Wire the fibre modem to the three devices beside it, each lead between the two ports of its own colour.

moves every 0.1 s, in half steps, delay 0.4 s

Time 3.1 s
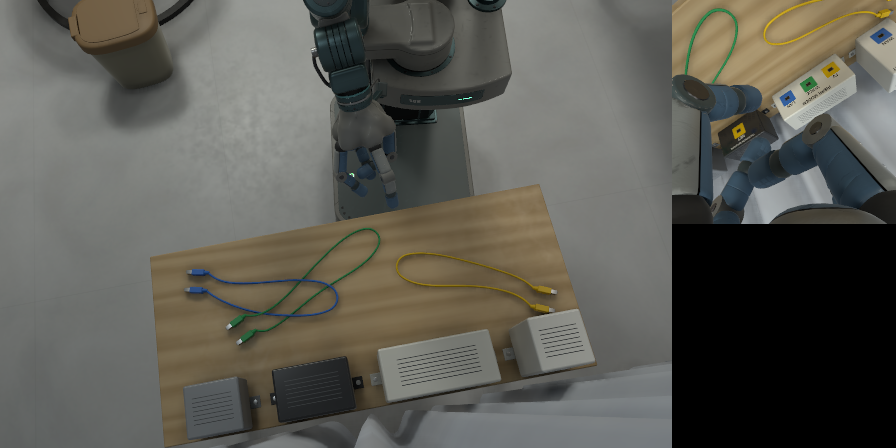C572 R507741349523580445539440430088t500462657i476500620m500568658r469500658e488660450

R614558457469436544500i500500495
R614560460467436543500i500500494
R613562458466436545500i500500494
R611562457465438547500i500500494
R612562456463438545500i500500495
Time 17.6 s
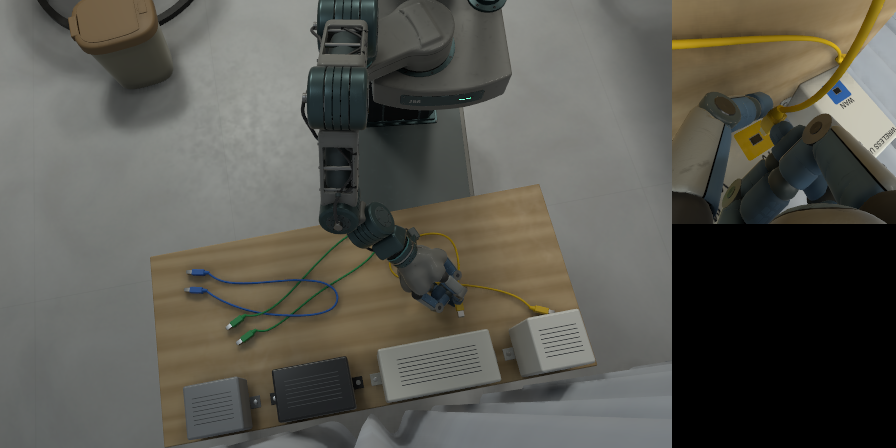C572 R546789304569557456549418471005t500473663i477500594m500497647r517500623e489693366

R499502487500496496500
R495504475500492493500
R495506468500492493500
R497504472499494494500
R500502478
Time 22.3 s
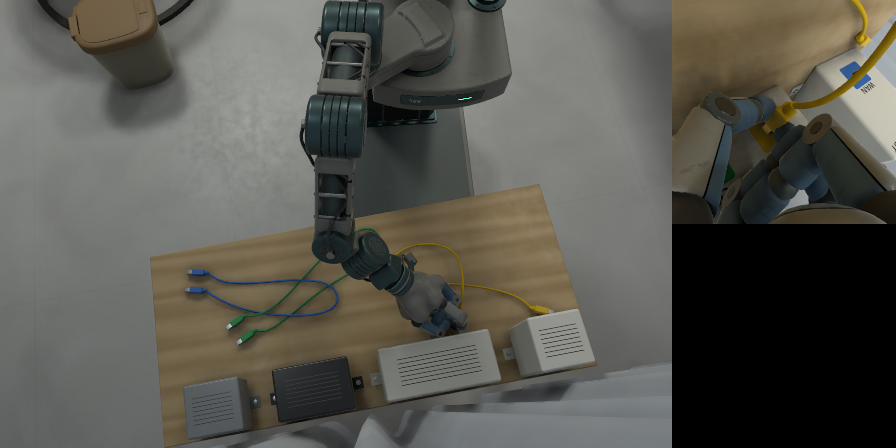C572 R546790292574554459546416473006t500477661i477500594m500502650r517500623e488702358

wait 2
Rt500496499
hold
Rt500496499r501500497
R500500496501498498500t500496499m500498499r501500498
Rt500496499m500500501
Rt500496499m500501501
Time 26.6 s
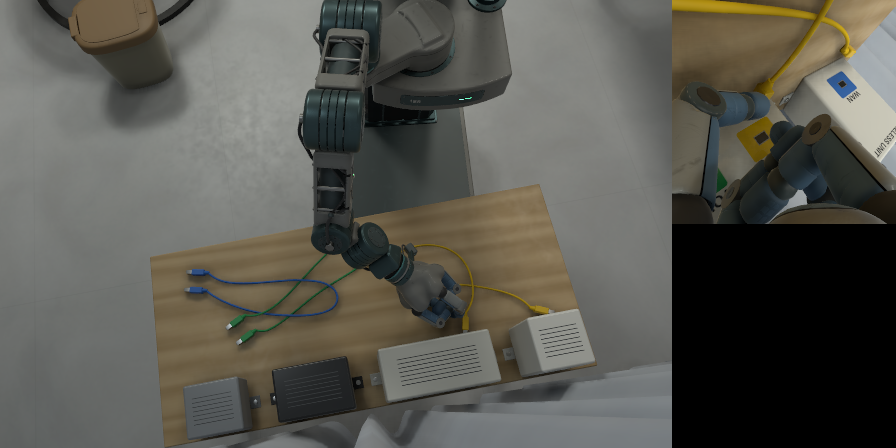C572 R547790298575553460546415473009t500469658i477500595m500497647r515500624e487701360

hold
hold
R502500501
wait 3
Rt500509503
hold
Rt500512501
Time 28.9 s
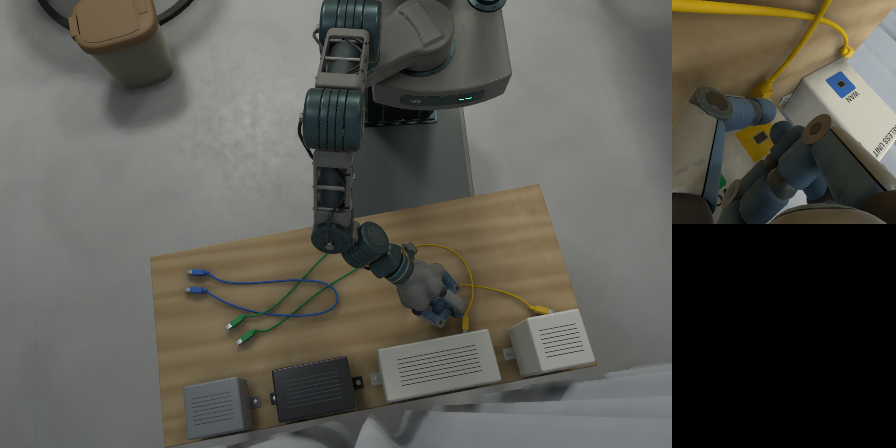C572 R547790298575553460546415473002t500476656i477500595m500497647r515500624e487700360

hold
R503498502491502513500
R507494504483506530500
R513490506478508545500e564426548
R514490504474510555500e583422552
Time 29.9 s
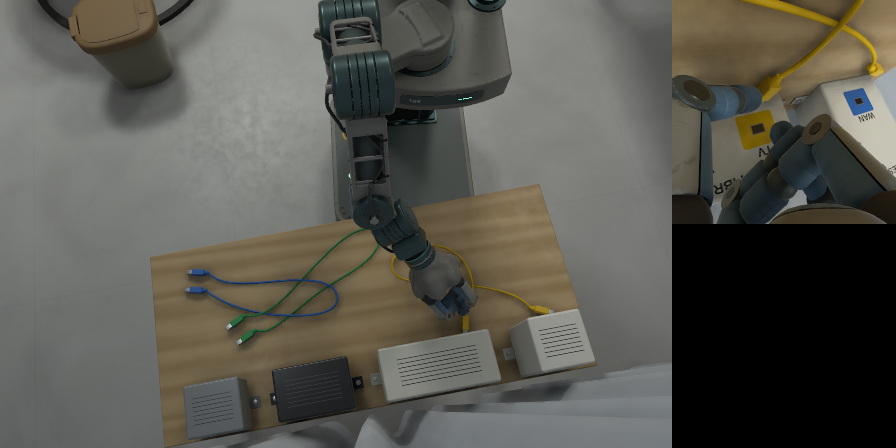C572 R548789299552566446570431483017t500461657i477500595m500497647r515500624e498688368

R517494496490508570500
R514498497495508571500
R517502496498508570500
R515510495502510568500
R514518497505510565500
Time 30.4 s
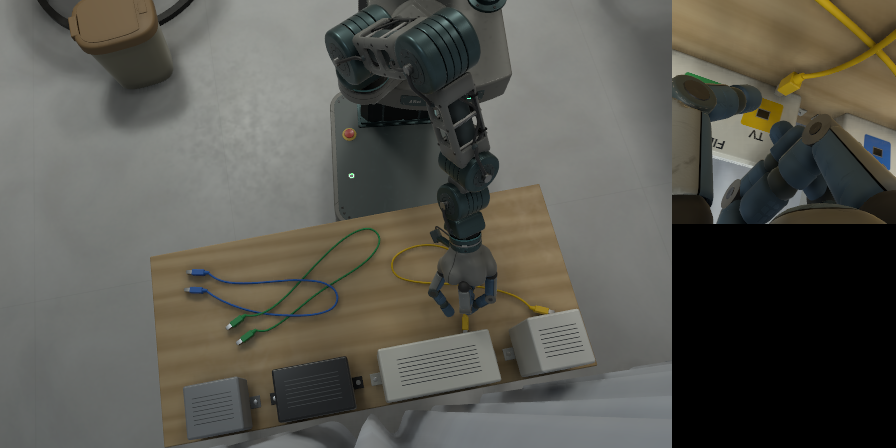C572 R550787299507575434597479486017t500461657i477500595m500497647r515500624e525678375

R511524498506508547500
R509524501503506525500
R502516501501504510500
R502508501500500504500
hold
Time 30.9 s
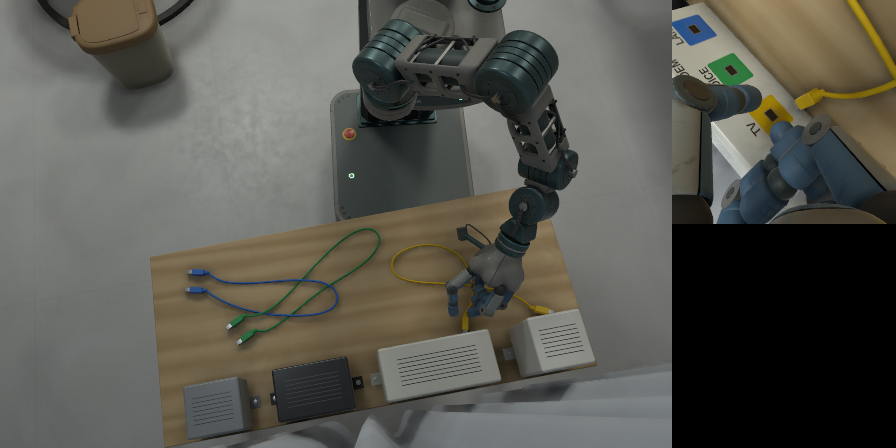C572 R553789298462567436592535482017t500461657i477500595m500497647r515500624e556688371

hold
hold
R508508491500514500500
R514516485501528498500
R515524484501534498500
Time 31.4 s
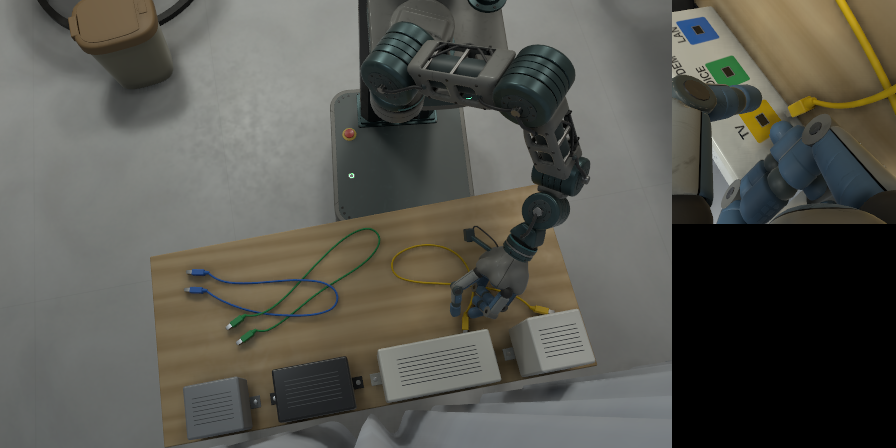C572 R553792298456564437589542480017t500461657i477500595m500497647r515500624e564694369

R508526488500532500500
R502528494500524500500
R502528497500512500500
R498524499500504500500e503524495
R496518500e496516500
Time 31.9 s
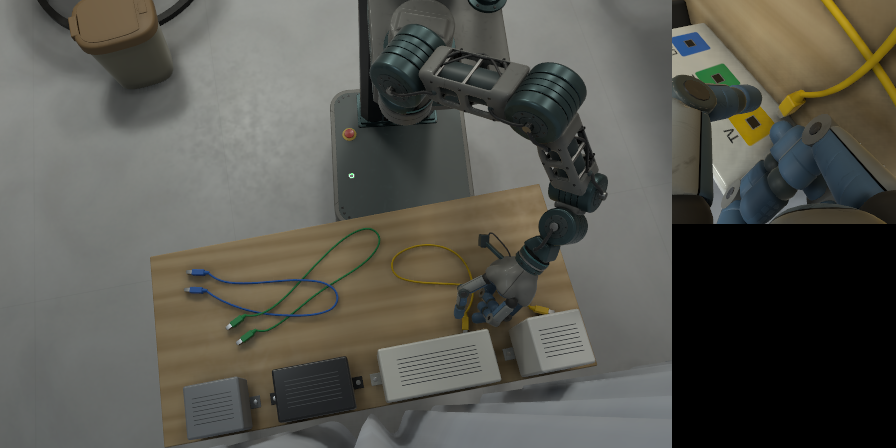C572 R555796295445564447584541464017t500461657i477500595m500497647r515500624e569700365

R494510501
hold
R502500501
hold
hold
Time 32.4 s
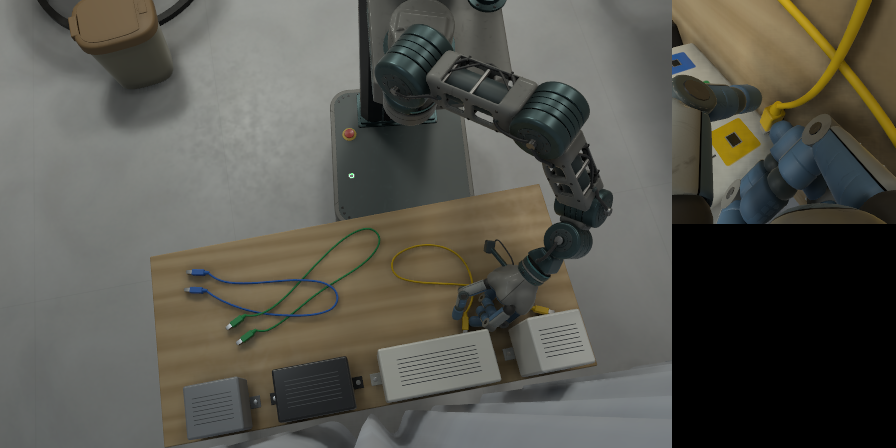C572 R554802295441564452580542457017t500461657i477500595m500497647r515500624e573708362

Rt500504502
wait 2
Rt500504501
Rt500504501
Rt500504501
Rt500504501
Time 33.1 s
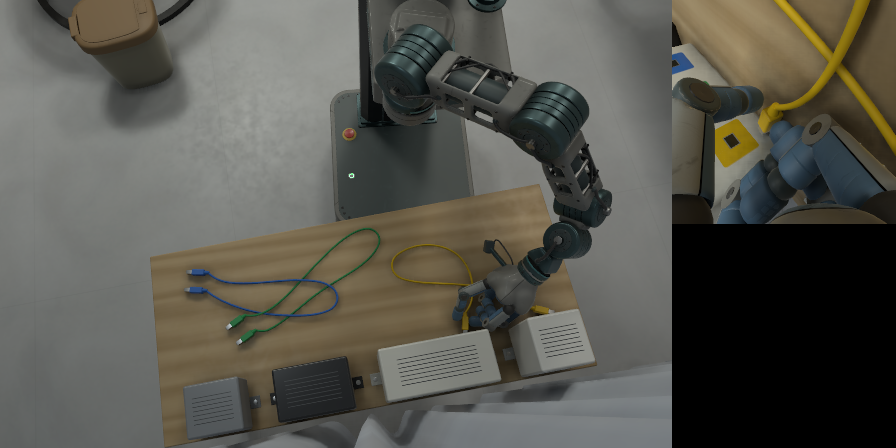C572 R555802295441564451580542458014t500464659i477500595m500497647r515500624e573708362

Rt500504501
Rt500504501m500498499
Rt500504501m500497498
Rt500504501m500497497
Rt500504501m500496497
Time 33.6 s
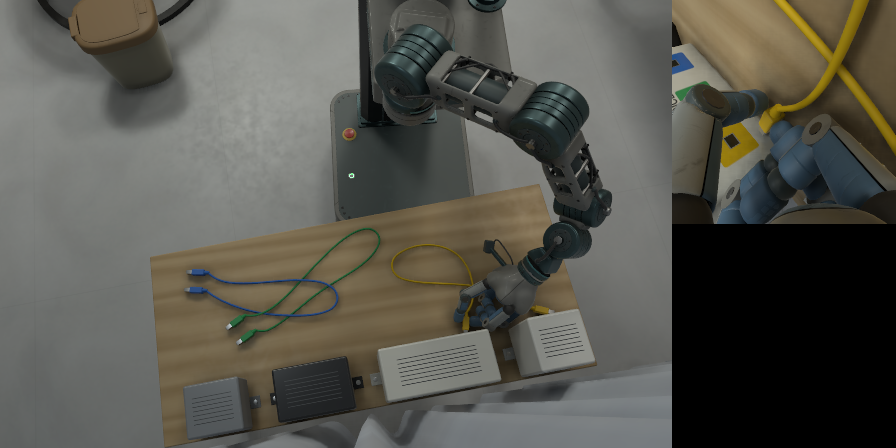C572 R555802295441564451580542458009t500469661i477500595m500497647r515500624e573708362

Rt500506500m500496497
R498488506t500506499m500496497
R496466514499500497500
R493454519496496483500
R488458518491492466500
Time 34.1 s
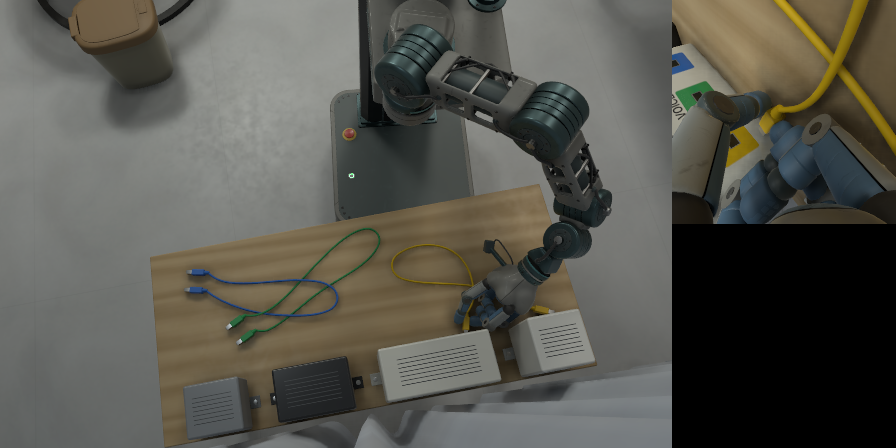C572 R555802295441564451580542457006t500472663i477500595m500497647r515500624e573708362

R486466517490488453500
R486470517491488447500
R488470518493488445500
R486470517495488445500
R485472519496488443500
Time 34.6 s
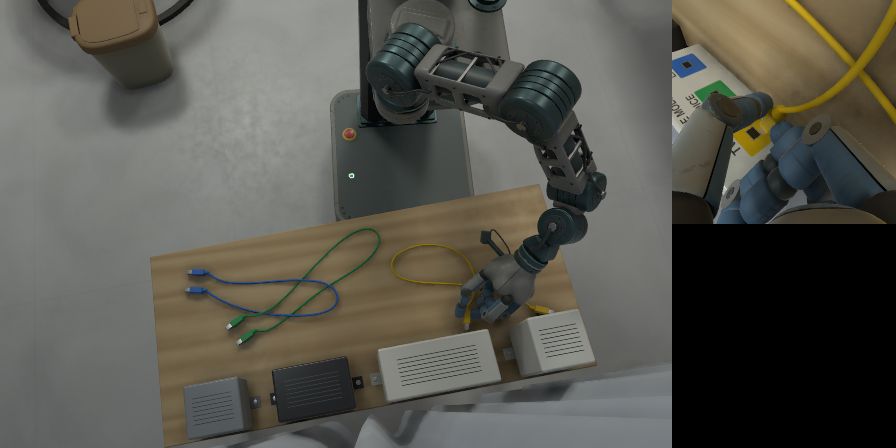C572 R554795298450569448586531459005t500473664i477500595m500497647r515500624e564696367

R484476521498488444500
R483480522503488444500
R483484522505488444500
R481490521505486444500
R481500521507486445500e398520496
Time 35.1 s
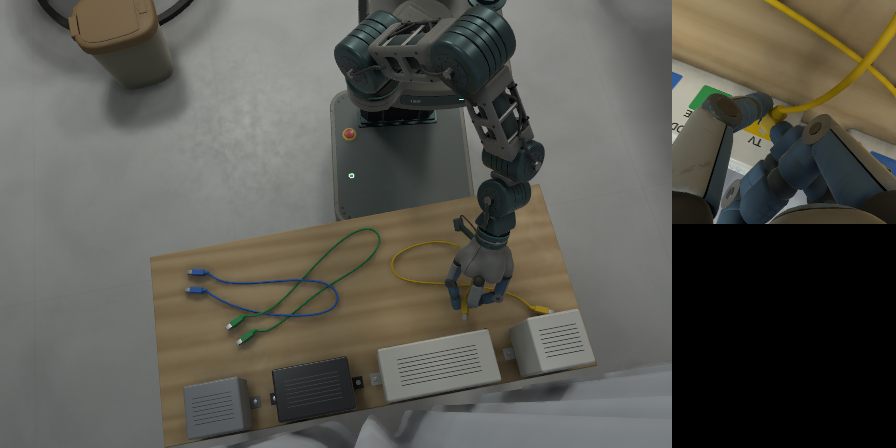C572 R552787303492579439593484468005t500473664i477500595m500497647r515500624e535678377

R482510510510486444500
R484514492510486444500
R486516477510484447500
R488516471513484451500
R491516470511486462500
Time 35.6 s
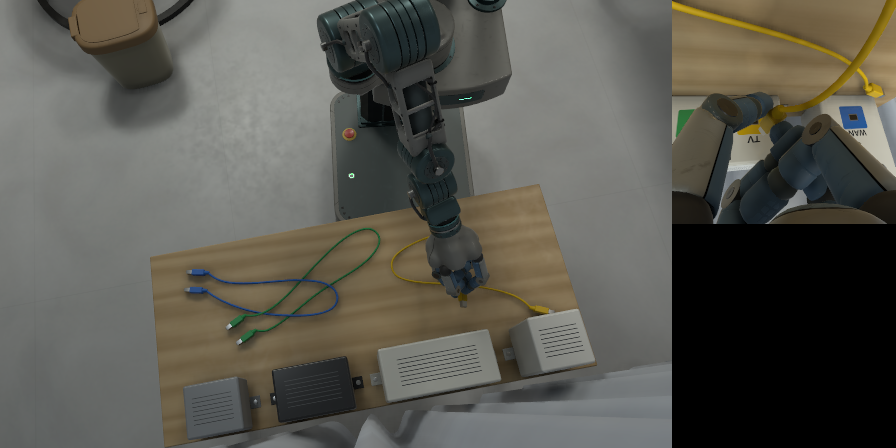C572 R549784309536574443578443475005t500473664i477500595m500497647r515500624e509675381

R495516471
R501512479
hold
R499502497498500499500
hold
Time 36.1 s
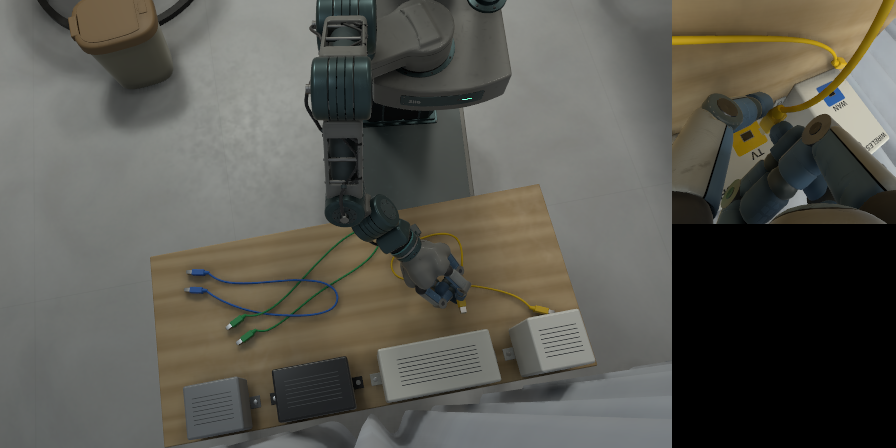C572 R547787305570556455551417476005t500473664i477500595m500497647r515500624e489693368

hold
R498502489501498498500
R494504477503496495500
R492506471503496495500
R493506474
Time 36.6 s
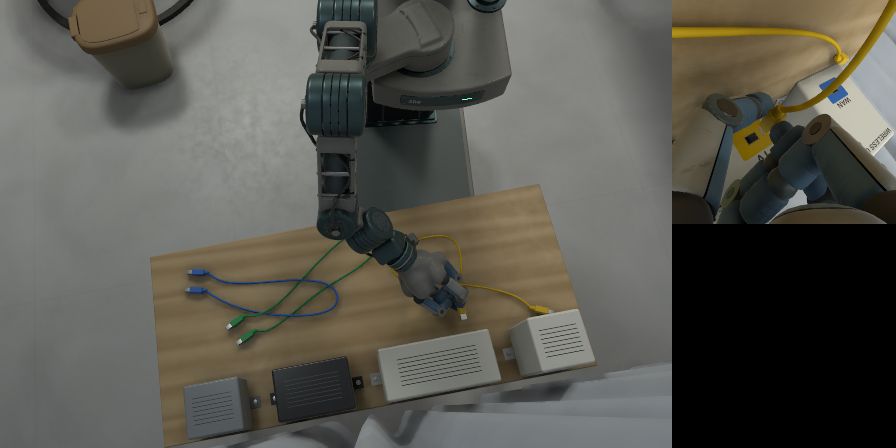C572 R547789303572554456549416476005t500473664i477500595m500497647r515500624e488697365

R497502479498498499500
R499500483
R503500485
R505500489
R503500492
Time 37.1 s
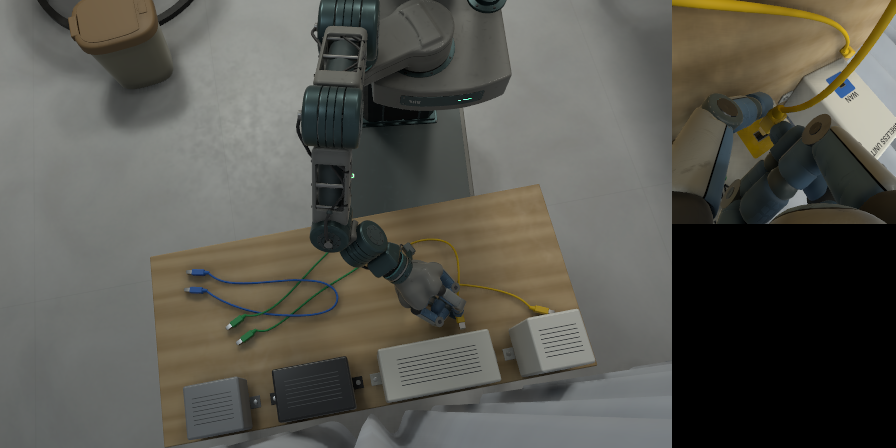C572 R546790298575553459547415476005t500473664i477500595m500497647r515500624e486701362

Rm500499500
Rm500498499
hold
Rm500497498
Rt500512496m500496498
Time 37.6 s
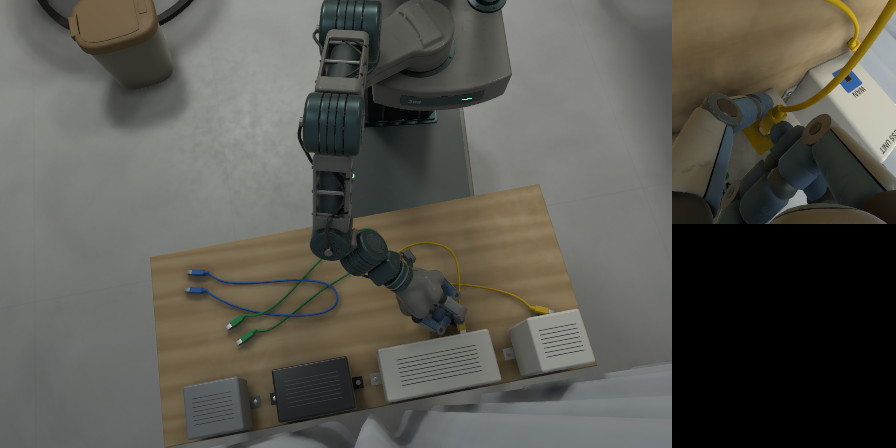C572 R546790294575552459547415477005t500473664i477500595m500497647r515500624e487703360

hold
Rt500512496m500495497
Rt500512496
hold
Rm500494496
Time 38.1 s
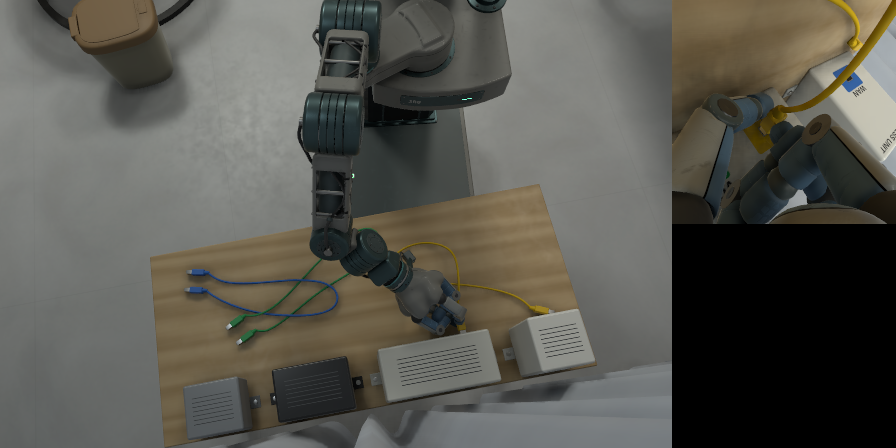C572 R546790294575552459547415477004t500475663i477500595m500497647r515500624e487703360

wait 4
R500500496
R500502493
R499502490
R500500488
R502500489500500500500
hold
hold
hold
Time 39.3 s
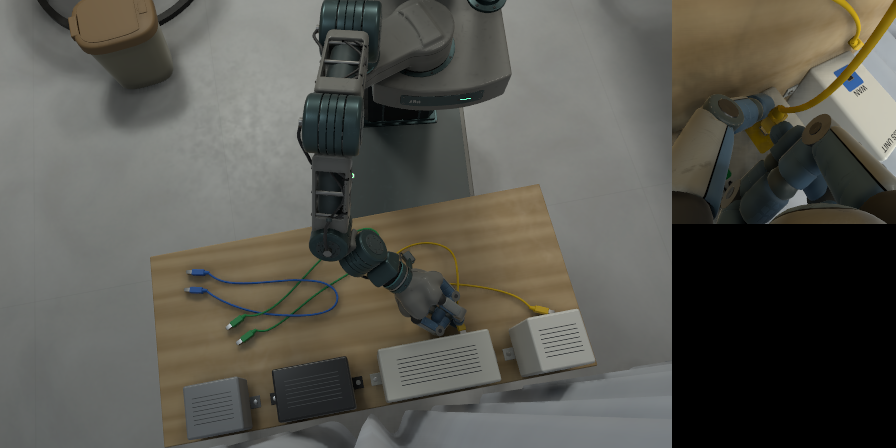C572 R546790294575552459547415477003t500475663i477500595m500497647r515500624e486703359

R502500489
R503500485
hold
hold
R503500492m500497498r501500498
R500500496
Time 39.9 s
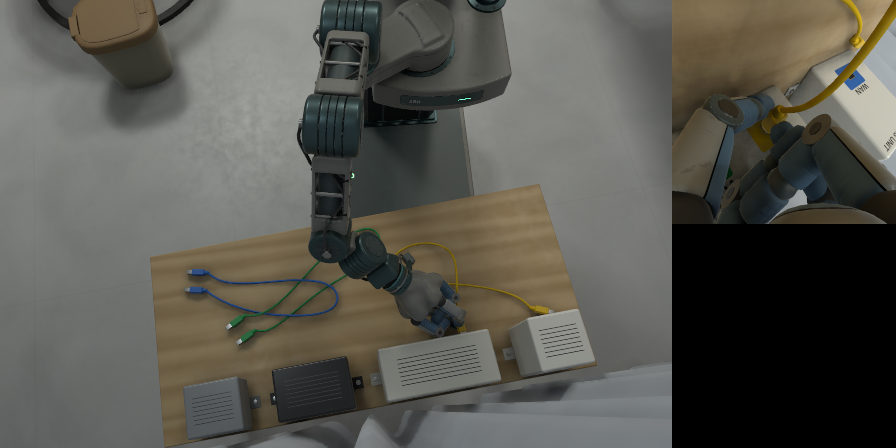C572 R546790293575552460547415476003t500475663i477500595m500497647r515500624e487703359

R501500498
R500500500
Rm500496498
hold
hold
Rt500496499m500500499r500500499
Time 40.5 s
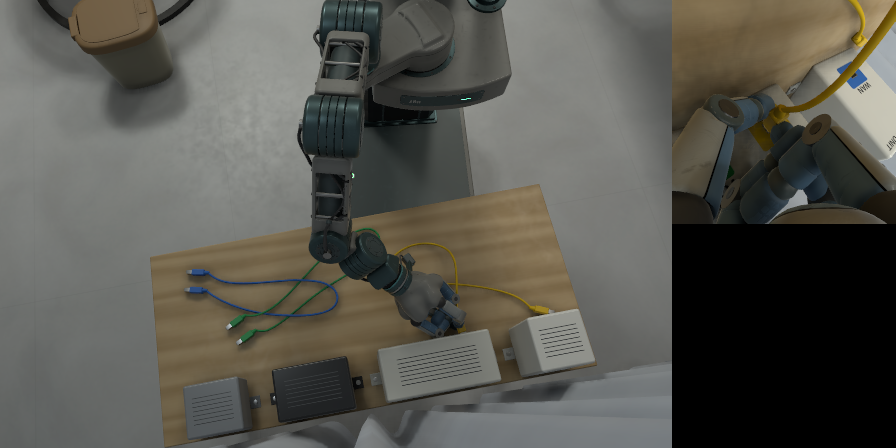C572 R546790293575552459547415476004t500475663i477500595m500498647r515500625e487703359

Rm500500499r500500499
Rt500496499m500500501r501500500
Rt500496499m500500501
Rt500496499r501500499
Rt500496499m500499499
Rt500494500
Rt500492500
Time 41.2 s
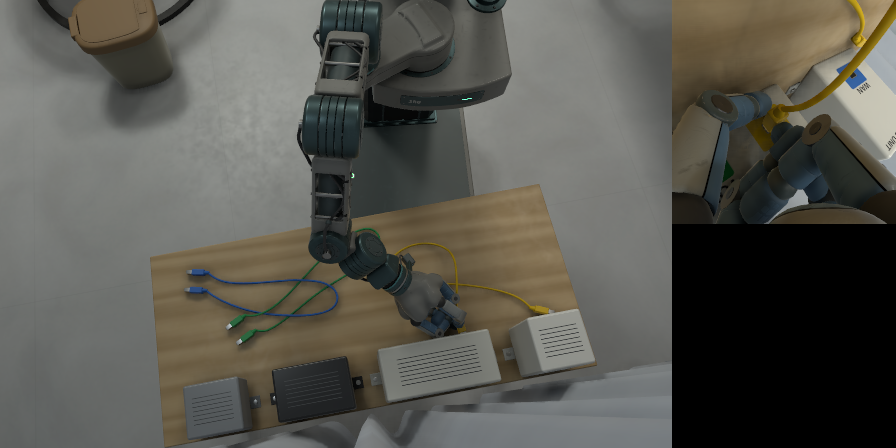C572 R546790293575552459546415477008t500472662i477500596m500498647r515500625e486703359

Rt500492500
Rt500493500r500500499
hold
hold
hold
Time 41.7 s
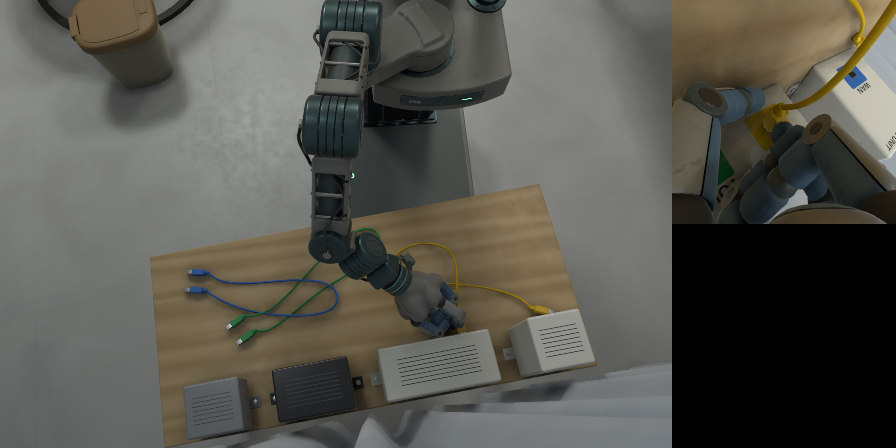C572 R546790293575552459547415477016t500463662i477500596m500498648r515500626e486703359

R502498508
R505498518
R507498526t500502500r501500499
R505500525t500506498
R504504517t500508497
R502506508t500507497
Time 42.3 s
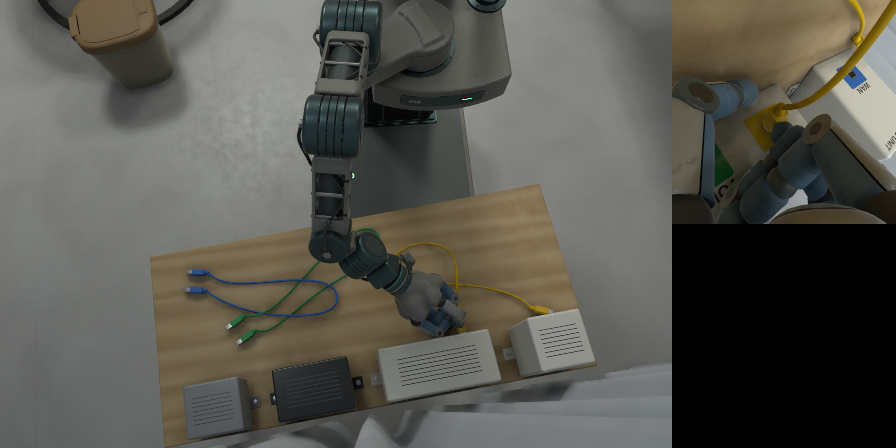C572 R546790293575552459547415477023t500457661i477500596m500498648r514500626e487703359

Rt500505498
hold
hold
Rt500509503m500498499
Rt500509503
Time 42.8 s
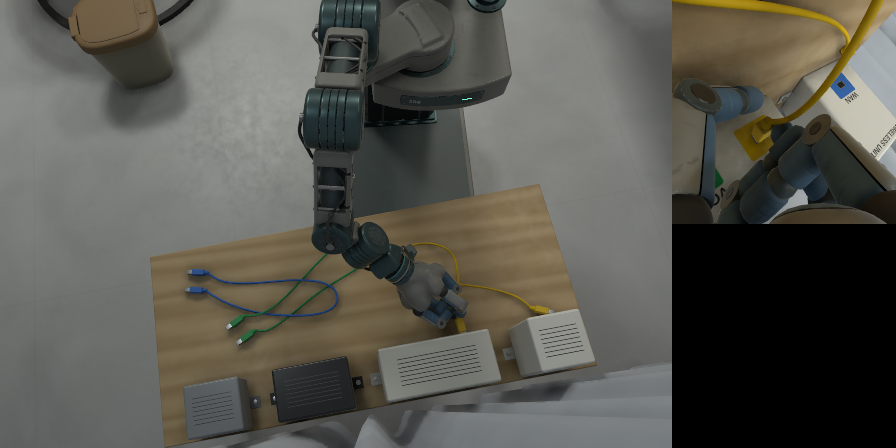C572 R547790298575552459547415477015t500464659i477500596m500498648r514500626e487701361

Rt500512501
Rt500516497
Rt500515496
Rt500520493
Rt500522491
Rt500524488m500495497
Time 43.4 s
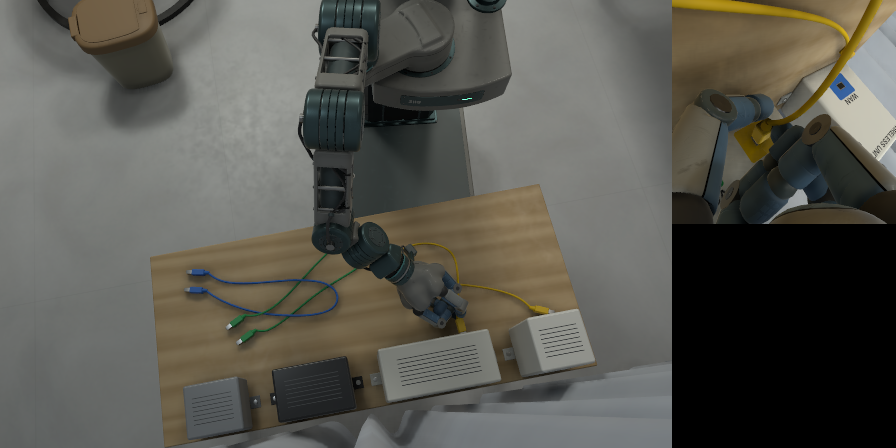C572 R547790298575552459547415477003t500476661i477500596m500498648r514500626e487702361

Rt500526484m500490495
Rm500490495
Rt500524485m500491496
hold
hold
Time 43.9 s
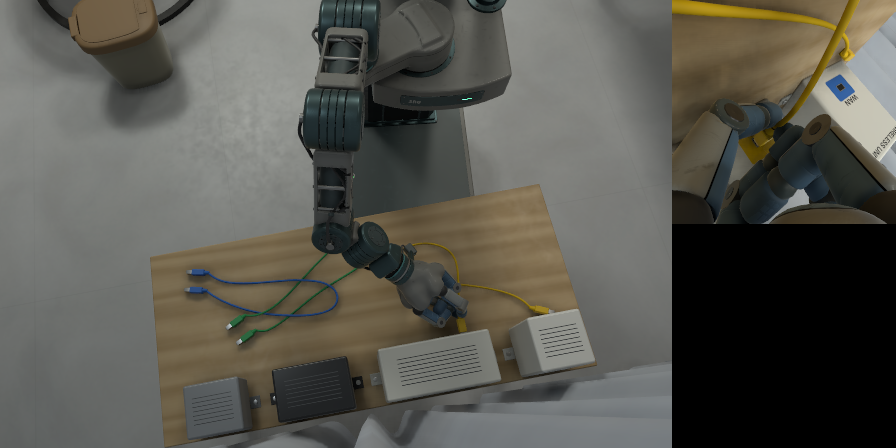C572 R547791298575552460547415476000t500485660i477500596m500501649r514500626e487702361

R501498491
R500500486
R499502480
R497504475
R500504471
R500502474
R493496474t500505496m500492496
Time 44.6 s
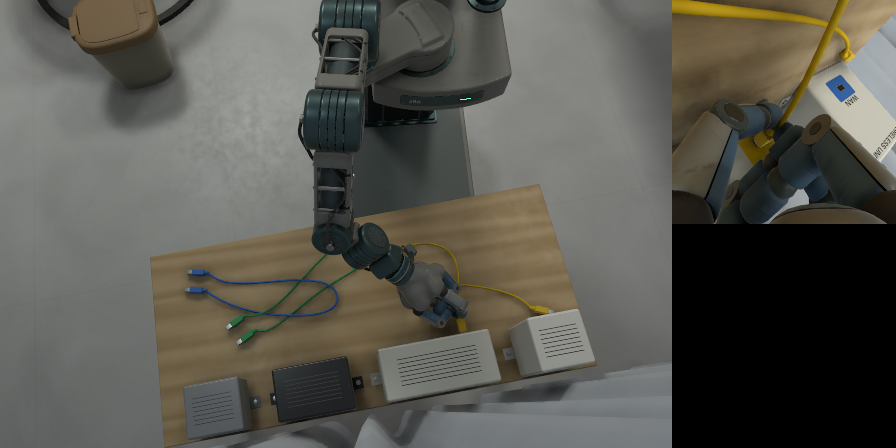C572 R547791298575553460547415476000t500486660i476500596m500501649r514500626e487702361

R487494472t500507494m500491495
R489498474t500511492m500491496
R492502476t500518490m500491496
Rt500522489
Rt500521491m500492497
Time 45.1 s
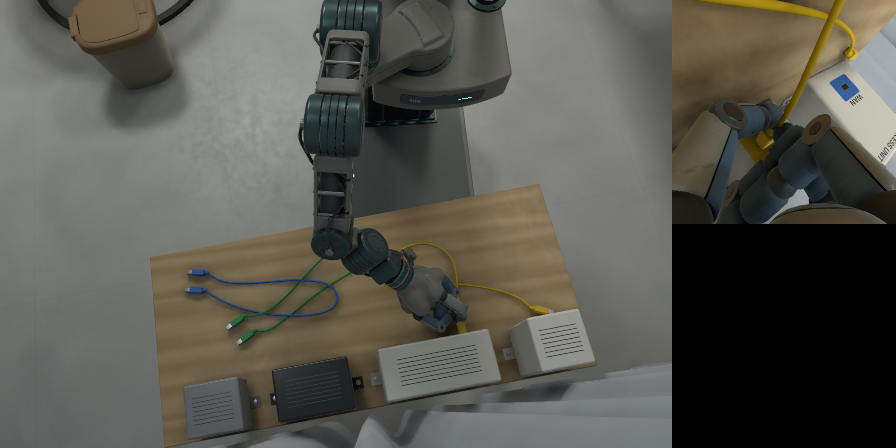C572 R547792296576553461547415476000t500484660i476500596m500500648r514500626e487704359

hold
R492502476
hold
R494502480t500504498m500499499
R497500486
R497500493
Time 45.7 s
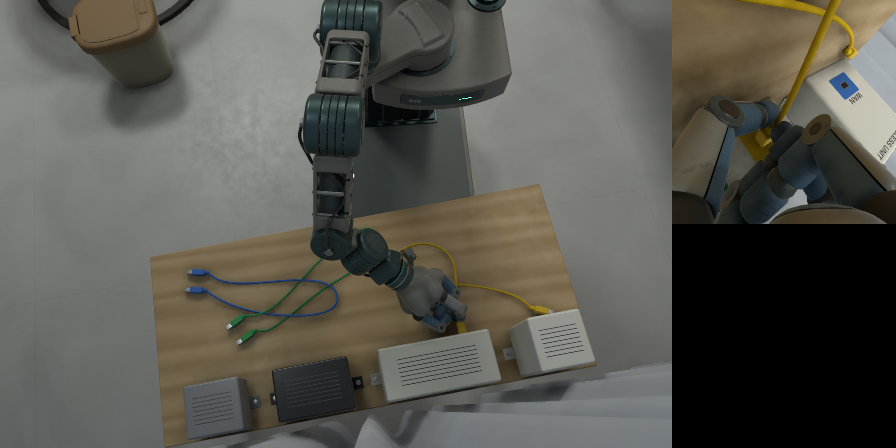C572 R547791296576553461547415476000t500483660i476500596m500498648r514500626e487704359

R498500499t500506498
R500502500
Rt500506498
hold
hold
Rt500496499m500496498r500500499
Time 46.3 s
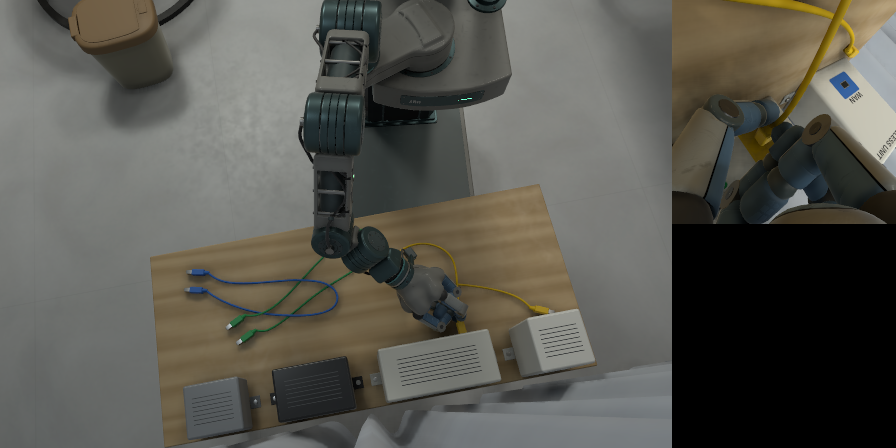C572 R547791296575552460547415476000t500481660i476500596m500499648r514500626e487703360

R498500499r500500499
Rt500496499r501500500
Rt500496499
R498502499t500496499m500498499r501500500
Rt500496499
Rt500496499r500500499
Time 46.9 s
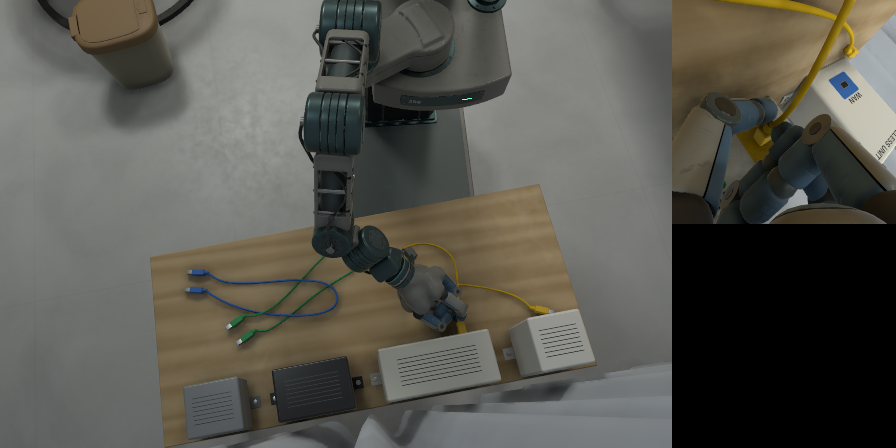C572 R547791296575552459547415477001t500478660i476500596m500498648r514500626e487702360

Rt500496499
Rt500496499
Rt500495499
Rt500494500
Rt500493501
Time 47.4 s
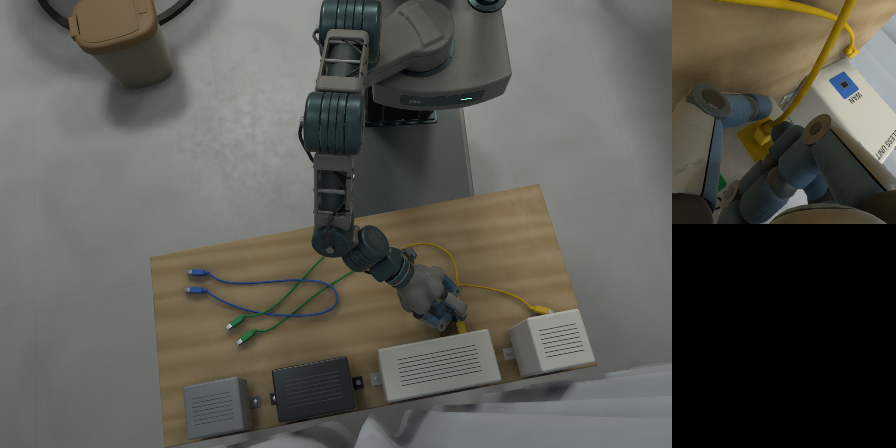C572 R547791297575552459547415477008t500472658i477500596m500499648r514500627e487702360

hold
R487498506t500497500
R462492518497500501500
R454476527486494510500
R470456528469484523500
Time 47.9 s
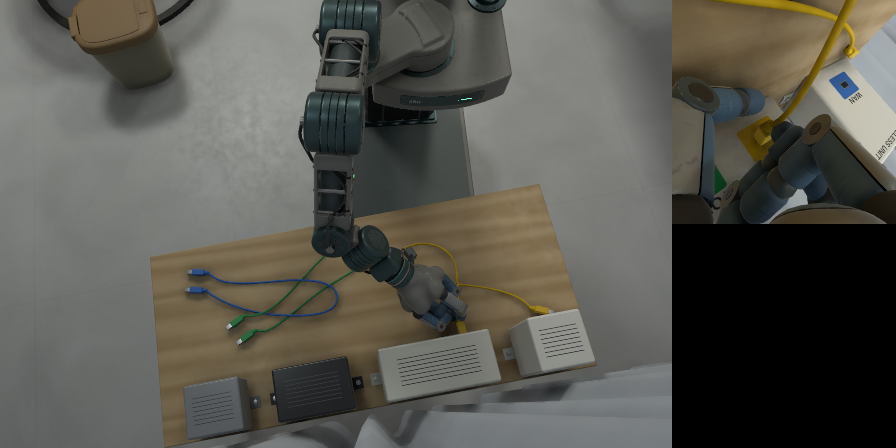C572 R547791297575552459547415477016t500464658i476500596m500499648r513500627e487702360

R506454523458476532500e514448552
R541466517453474536500
R565478513453476539500
R575490513455476540500
R575496513455474540500
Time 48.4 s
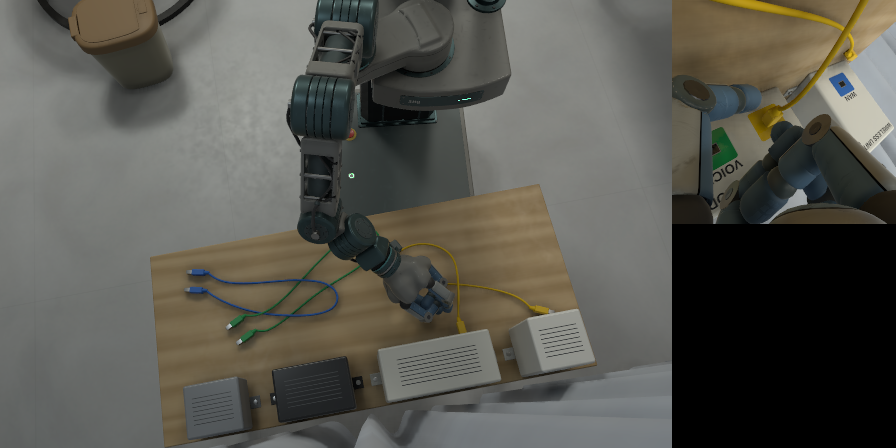C572 R540786301573553457554417488018t500461658i476500596m500498648r513500627e483697366

R573502512457474541500
R573504512458474542500
R573506512460474543500
R572508511462474544500
R571508508462472544500
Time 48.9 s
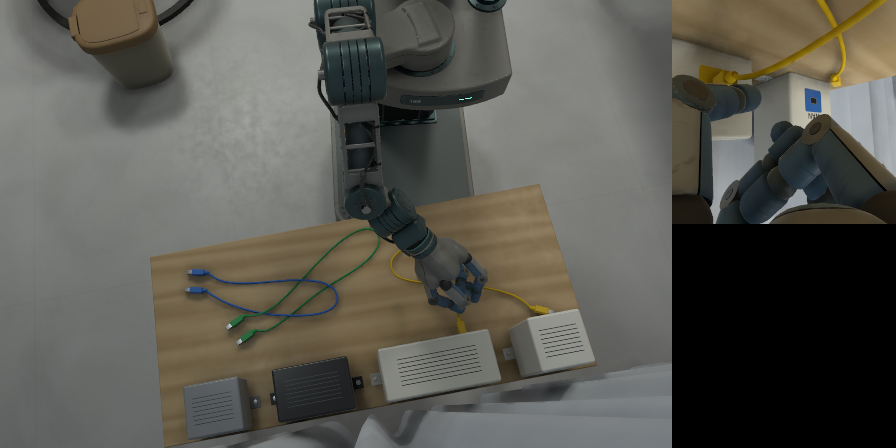C572 R554781304564558450576444533018t500461658i476500596m500498648r513500627e497687374

R570510510463472545500e573498516
R568512508465472547500e572504518
R566518509467472548500
R562528507468474546500
R546534506476480537500
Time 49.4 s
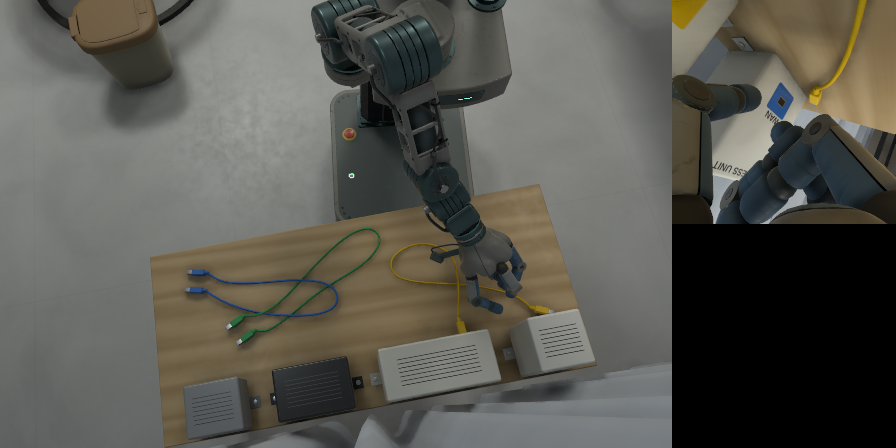C572 R573783307554562443576493565018t500461658i476500596m500498648r513500627e515683378

R527532503488490518500
R507524500497498505500
R500514500
R500504500500500500500
hold
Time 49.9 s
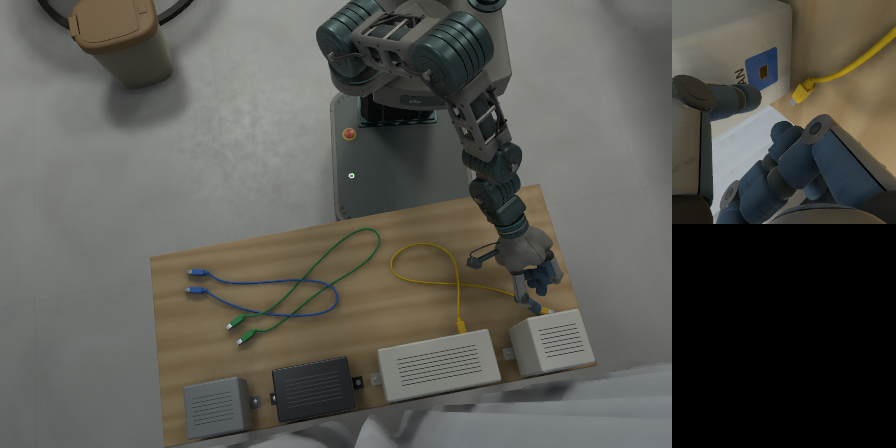C572 R588789308544564437552539576018t500461658i476500596m500498648r513500627e534687380

hold
R502518494500504500500
R504534486500508500500
R504542486500508500500
R502536494500506500500
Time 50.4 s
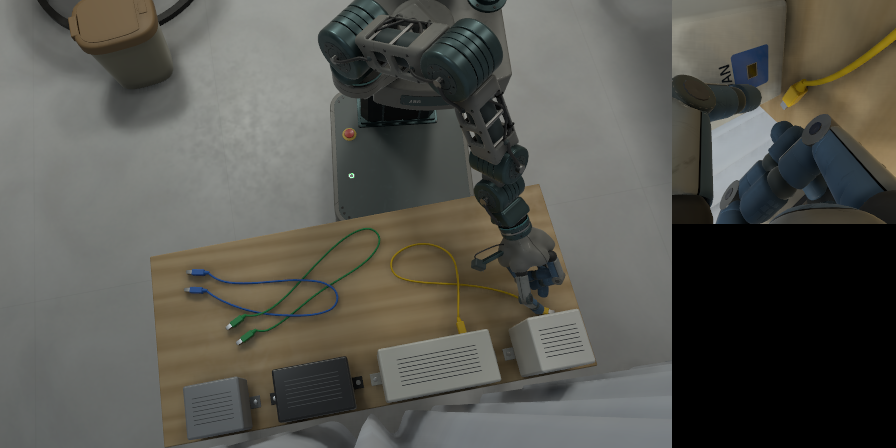C572 R589792308543564437550542576018t500461658i476500596m500498648r513500627e536689379

R499526497
R499520497
hold
hold
Rm500497498
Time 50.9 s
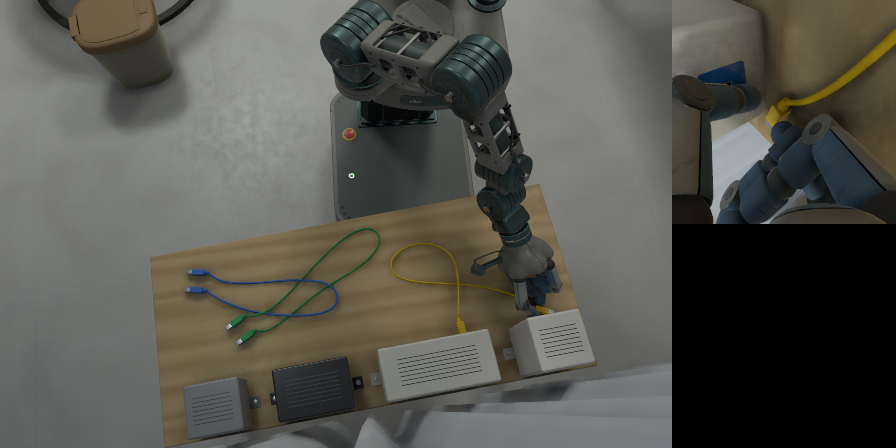C572 R590800306540564435554541574018t500461658i476500596m500498648r513500627e541695376

Rm500496497
Rm500495496
Rt500504502m500498498
Rm500499499
R500500500
Rt500504501
Rt500504501
Rt500504501m500498499
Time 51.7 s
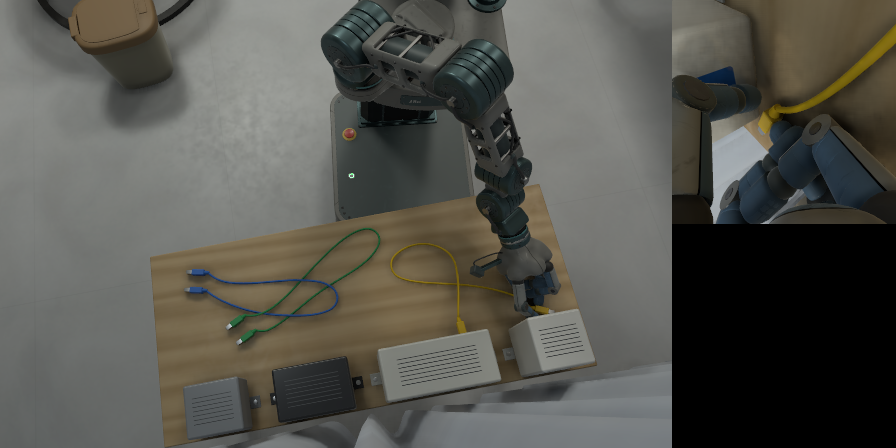C572 R590802306540564435554542573016t500462658i476500596m500497647r513500626e542697375

Rt500504501m500497498
Rt500504501m500496498
Rt500504501m500496497
Rt500504501m500498499
Rt500504501m500497498
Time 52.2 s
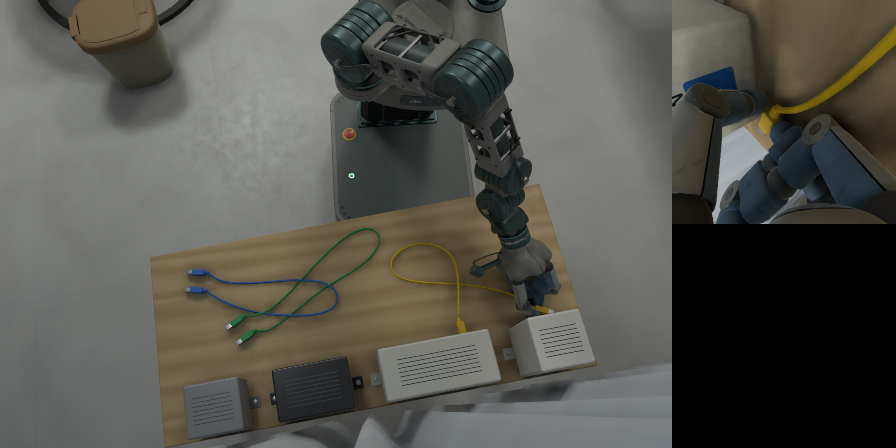C572 R590802306540564434554542573010t500468661i476500596m500497647r513500626e542697375

Rt500505500m500497497
Rt500506499m500496496
R502498501m500495496
R500480507
R498460518
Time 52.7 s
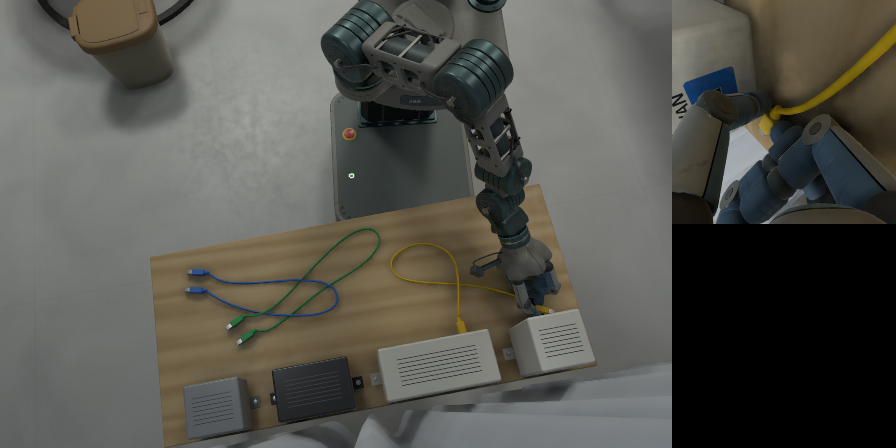C572 R590802306540564434554542573007t500472663i476500596m500497648r513500626e542697375

R490446541e478458545
R488446563
R485450578
R485458583
R483462585
R483464585
